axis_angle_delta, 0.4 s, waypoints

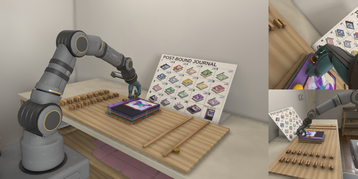R 598 60 887, -2 0 -100, 100 1 -2, 14, tips 14 21 90, 14 58 92, 6 37 58. Base. Camera -265 -634 1254, 75 60 -28, 64 -77 5

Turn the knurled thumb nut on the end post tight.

position: 0.3 0.1 0.4; rotation: 0.02 -0.02 1.00 52.3; gripper: 1.5; thumb: 0.0 0.0 0.0; index: -0.1 -0.1 0.0; middle: 0.0 0.0 0.4
base: 0.0 0.0 0.0
